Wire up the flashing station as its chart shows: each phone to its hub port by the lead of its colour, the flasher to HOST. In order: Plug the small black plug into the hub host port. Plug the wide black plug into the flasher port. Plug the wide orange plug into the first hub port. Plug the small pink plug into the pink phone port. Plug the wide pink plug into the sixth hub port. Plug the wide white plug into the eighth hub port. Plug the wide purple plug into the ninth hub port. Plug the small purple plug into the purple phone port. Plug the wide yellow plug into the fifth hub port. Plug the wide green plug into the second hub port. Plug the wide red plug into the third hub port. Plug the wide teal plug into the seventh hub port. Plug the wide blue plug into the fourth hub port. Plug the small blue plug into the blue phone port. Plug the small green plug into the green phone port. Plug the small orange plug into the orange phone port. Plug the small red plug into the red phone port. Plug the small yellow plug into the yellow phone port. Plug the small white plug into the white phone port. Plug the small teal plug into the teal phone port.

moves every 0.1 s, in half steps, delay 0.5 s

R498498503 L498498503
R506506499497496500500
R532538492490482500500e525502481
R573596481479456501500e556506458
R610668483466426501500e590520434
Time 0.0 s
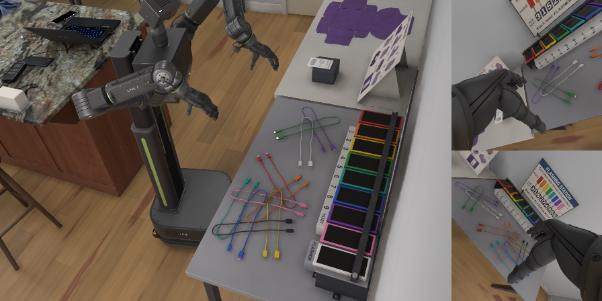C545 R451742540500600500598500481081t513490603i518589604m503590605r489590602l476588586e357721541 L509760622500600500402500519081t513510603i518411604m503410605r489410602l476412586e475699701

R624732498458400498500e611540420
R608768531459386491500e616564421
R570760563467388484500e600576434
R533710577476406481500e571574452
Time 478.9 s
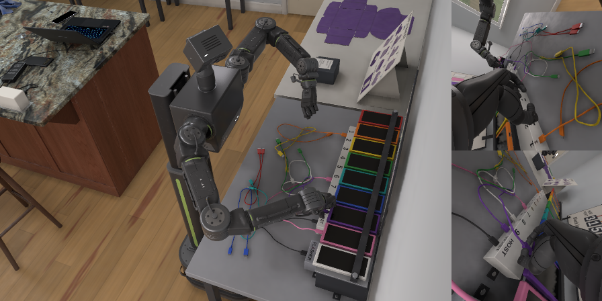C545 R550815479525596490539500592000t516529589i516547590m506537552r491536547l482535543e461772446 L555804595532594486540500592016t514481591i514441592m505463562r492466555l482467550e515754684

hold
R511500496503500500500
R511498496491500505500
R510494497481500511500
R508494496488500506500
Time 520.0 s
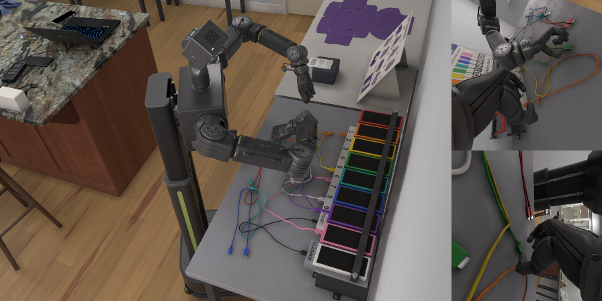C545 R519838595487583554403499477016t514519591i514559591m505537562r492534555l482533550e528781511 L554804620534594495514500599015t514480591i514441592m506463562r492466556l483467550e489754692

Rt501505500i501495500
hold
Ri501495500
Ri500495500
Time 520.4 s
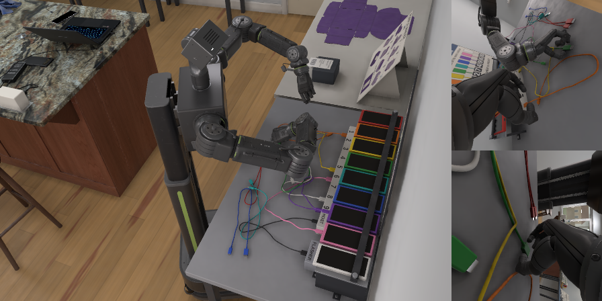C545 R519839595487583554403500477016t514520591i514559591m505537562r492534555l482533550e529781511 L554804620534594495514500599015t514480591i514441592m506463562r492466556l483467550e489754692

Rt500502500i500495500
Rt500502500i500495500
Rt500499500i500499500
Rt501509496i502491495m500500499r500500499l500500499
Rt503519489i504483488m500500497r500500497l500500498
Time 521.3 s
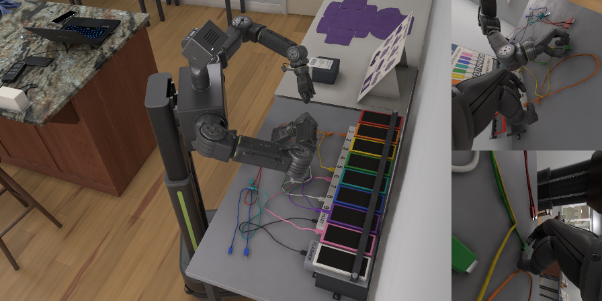C545 R519839595487583554403500477007t514524591i515551592m505537562r492534555l482533550e529781511 L554804620534594495514500599015t514480591i514441592m506463562r492466556l483467550e489754692

Rt502517490i503483489m500500497r500500498l500500498
Rt502519488i504481487r500500498l500500498
Rt503522486i505479484m500500498r500500498
Rt503524484i505477482m500500498r500500498l500500498
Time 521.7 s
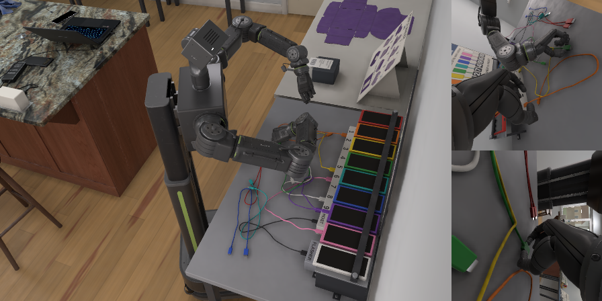C545 R519839595487583554403500477005t515526590i516550591m505537559r492534552l483533548e529781511 L554804620534594495514500599015t514480591i514441592m506463562r492466556l483467550e489754692

Rt503525483i505477481r500501498
Rm500501498l500501498
hold
hold
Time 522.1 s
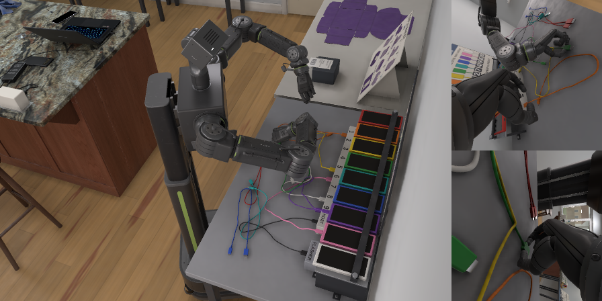C545 R519839595487583554403500477005t515526590i515550592m505537555r492534550l482533546e529781511 L554804620534594495514500599015t514480591i514441592m506463562r492466556l483467550e489754692

R500482497500502500500r499501499l500501499
R505462497502508501500
R519442495503526500500t503523484i505477482
R532436492504542501500t503519488i504481486m500500499r500501499
R533446490503546500500t502514491i503485490l500501499
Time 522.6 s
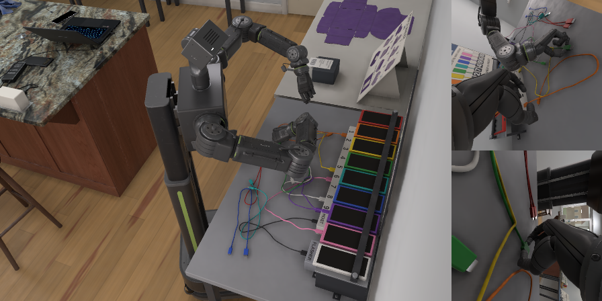C545 R519839595487583554403500478005t515527591i515551592m505538553r492535548l482534543e529781511 L554804620534594495514500599015t514480591i514441592m506463562r492466556l483467550e489754692

R527460491504540501500t501513493i502486492r500501499
R523472493503534500500t500511494i502487493e498482468
R525474494503534500500l500500501
R540470491503548500500i498488492m500500501r500500501
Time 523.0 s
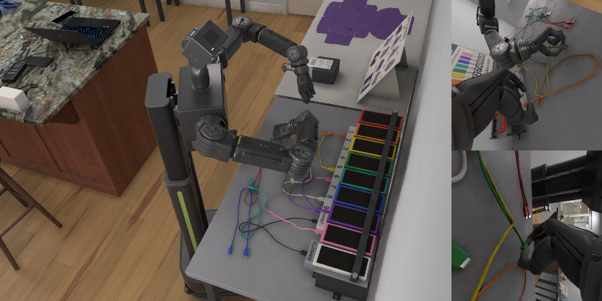C545 R522832594494583556401500489005t515527591i515550592m505538552r491536547l482535542e529778506 L554804620534594495514500599015t514480591i514441592m506463562r492466556l483467550e489754692

R555466488506564499500t503512494
R575468482507582498500e487468439
R589476481508592496500t505514493i497487492e489456446
R599486478507600495500t505516491i499485490
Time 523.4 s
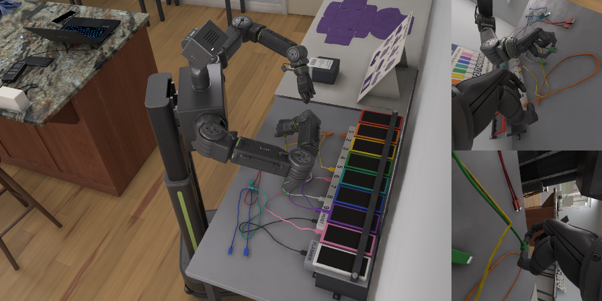C545 R527826593507582557401500512005t513526591i524548592m505538552r491537546l481536542e528775499 L554804620534594495514500599015t514480591i514441592m506463562r492466556l483467550e489754692

R603492479505600494500t504519489i500483488
R594500480505594494500t504521487i504481486e502462491
R584504484507586495500t503524484i505479484e493522492
R577512487505582494500t503526482i506478482e484582498
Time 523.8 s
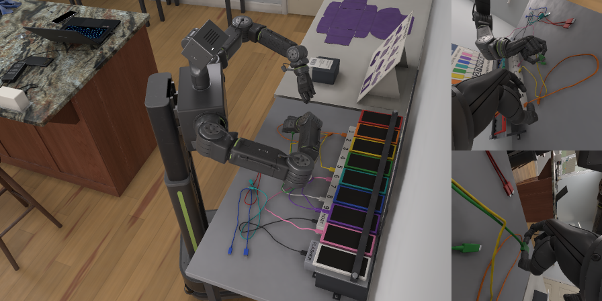C545 R540822591531580551414500551005t514526591i519549592m505538553r491536547l481536543e527770490 L554804620534594495514500599015t514480591i514441592m506463562r492466556l483467550e489754692

R575522485503582492500e480608510
R565528485505574491500e479602517
R547526489503556492500e482580519
R532524492502542494500e487560520
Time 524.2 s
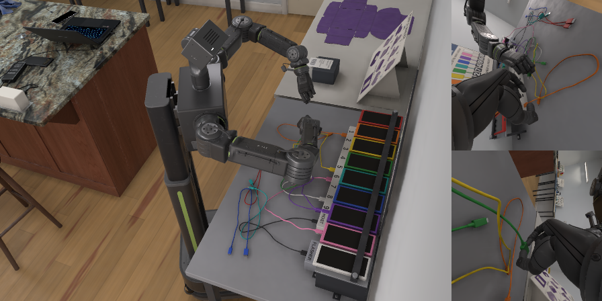C545 R557822588555579528453501588005t517526591i515549592m505538553r491536547l481536543e527763487 L554804620534594495514500599015t514480591i514441592m506463562r492466556l483467550e489754692

R526524493499536494500
R530532491499538494500
R543540488498544496500
R552540482498540496500
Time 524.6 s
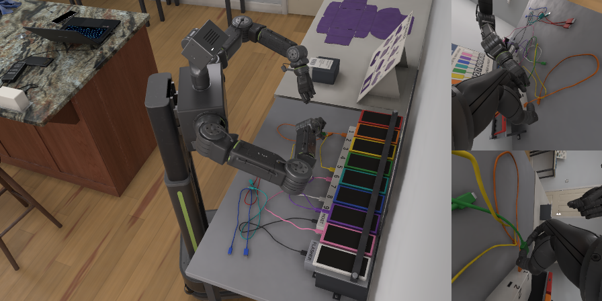C545 R568825585564577505492500600005t517526591i515550592m505538553r491536547l481536543e524778489 L554804620534594495514500599015t514480591i514441592m506463562r492466556l483467550e489754692

R552530480498528496500
R540518481
hold
Rt501524483i506479483
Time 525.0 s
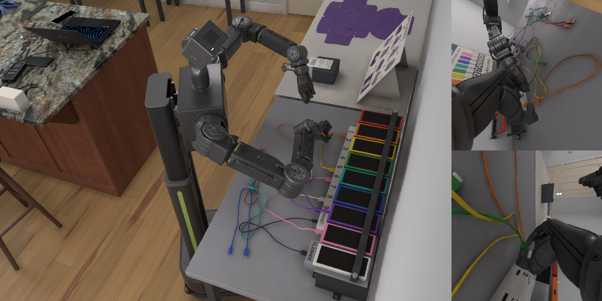C545 R574830583565575491514500599005t517526591i515550592m505538553r491536547l481536543e522786493 L554804620534594495514500599015t514480591i514441592m506463562r492466556l483467550e489754692

R501500496500500500500t500520487i504482487m500500499r500500499l500500499
Rt499515491i503486491r500501499
R498500499t498512493i502488493
hold
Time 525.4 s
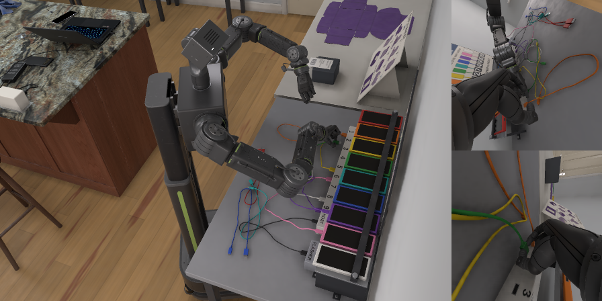C545 R581834580565574483525500597005t517526591i515550592m505538553r491536547l481536543e522789496 L554804620534594495514500599015t514480591i514441592m506463562r492466556l483467550e489754692

Rr500499500
hold
Rt505512494m500500501l501499501
R500498497501502498500
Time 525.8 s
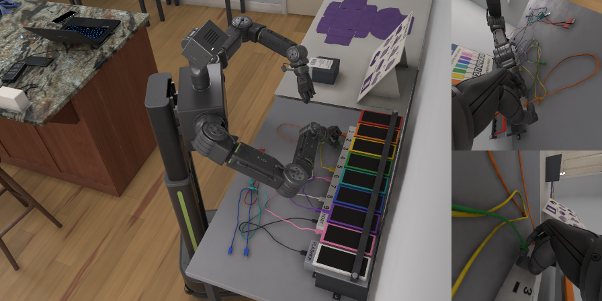C545 R581835580564575483525500597005t516526591i518550592m505538552r492537546l481536542e522789496 L554804620534594495514500599015t514480591i514441592m506463562r492466556l483467550e489754692

R507496495512506491500
R511496493521512486500t505512494i494489492
R511496493520510485500
R508498493t506515492i496486490r500500501
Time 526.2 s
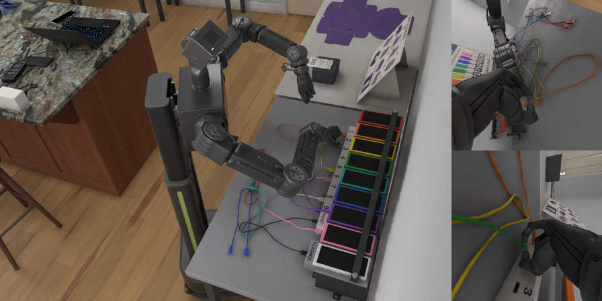C545 R581835580564575483525500597004t512526590i524548592m505538552r492536546l481536542e522789496 L554804620534594495514500599015t514480591i514441592m506463562r492466556l483467550e489754692

R505498494t505518490i501484489
R502500494t503514493i501488493r500501500
R501502493502502501500t502513494i502489494
R499502492502504504500i501489493
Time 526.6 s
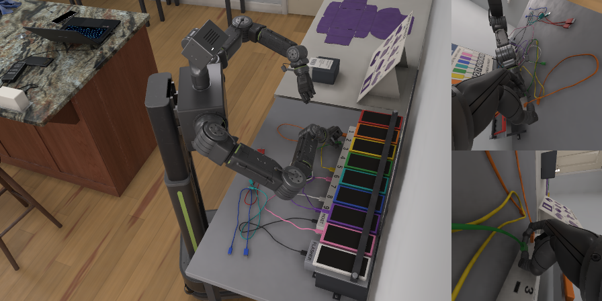C545 R583834580568572486530491595005t515526591i518549592m505538553r492536546l482535543e519793495 L554804620534594495514500599015t514480591i514441592m506463562r492466556l483467550e489754692

R499502494503508510500i497487491
R500500497503510512500
R501496498502514517500
R503492500499516517500
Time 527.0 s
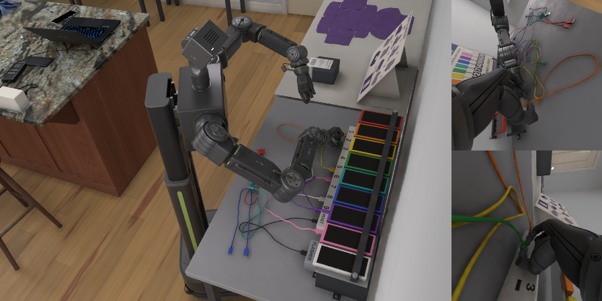C545 R584834579569571486531488595005t517526591i520549592m505538553r492537547l482535543e518794495 L554804620534594495514500599015t514480591i514441592m506463562r492466556l483467550e489754692

R506490499496514515500t503515492i499485490
R506492499497510508500t504518490i500483488
R506496499504506501500t503520488i501481486
R504500495511504496500t503523486i503480485e495506496
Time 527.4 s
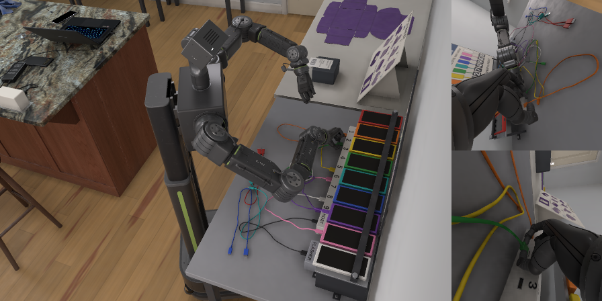C545 R584835579563576484536489593005t516526591i519549592m505538553r492537547l482535543e519794496 L554804620534594495514500599015t514480591i514441592m506463562r492466556l483467550e489754692

R503502492511502496500t503525484i505479483
Rt503526483i506478482
R503500492i506478482
hold
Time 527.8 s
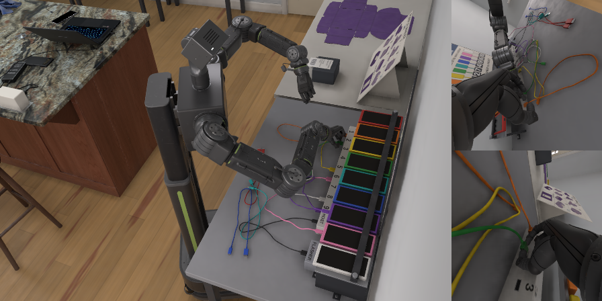C545 R584834579558579480542492590006t518526591i516550592m505538553r492537547l482535543e520793498 L554804620534594495514500599015t514480591i514441592m506463562r492466556l483467550e489754692

hold
R502500491490492503500
R501498488481484508500
R503496490477484510500
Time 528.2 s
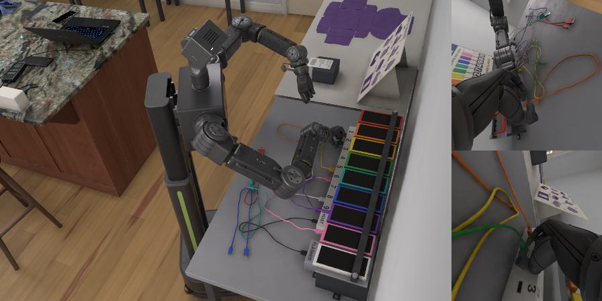C545 R584834580559579483543488590005t518526591i515550592m505538553r492537547l482535543e520793497 L554804620534594495514500599015t514480591i514441592m506463562r492466556l483467550e489754692

R503496490477490510500
R505496491484496508500
R505498491493500502500
R504502488513500493500t500525482
R503508487531500486500
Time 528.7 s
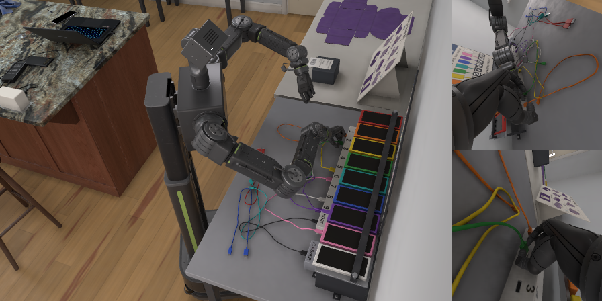C545 R584834579558579481538494592005t518526591i515550591m505538553r492537547l482535543e522790498 L554804620534594495514500599015t514480591i514441592m506463562r492466556l483467550e489754692

R504508488530500488500
R506508489516500492500
R507504491497502500500
R507500491482502506500
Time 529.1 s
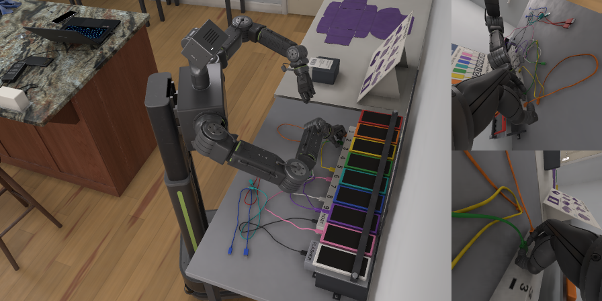C545 R584833579556580477535502594005t519526591i515550592m505538553r492537547l482535543e523788498 L554804620534594495514500599015t514480591i514441592m506463562r492466556l483467550e489754692

Rt500524484i506476481
R507498491489500504500
hold
hold
